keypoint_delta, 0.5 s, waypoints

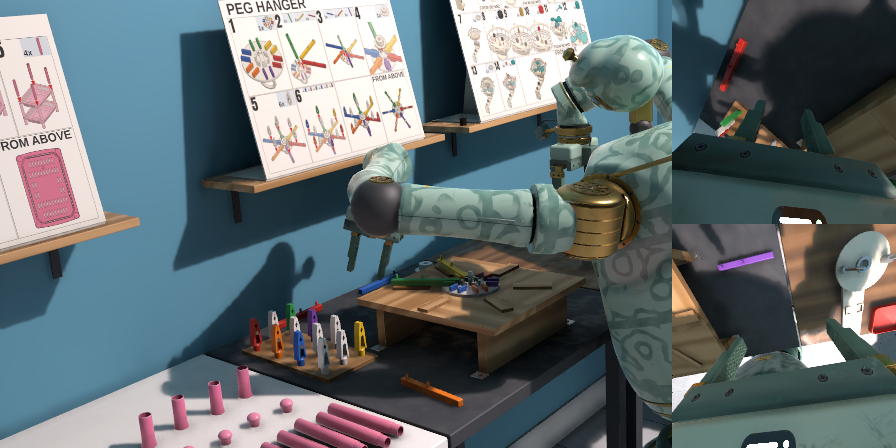R 444 420 1701, 0 100 1, 69 -1 72, 110. L 15 500 1619, -27 96 5, 92 27 -29, 50. Base. Camera 610, -2 24 97, 100 9 0

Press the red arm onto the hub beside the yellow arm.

R500500501500499497500501497 L404568502474497533500477570 B500500501
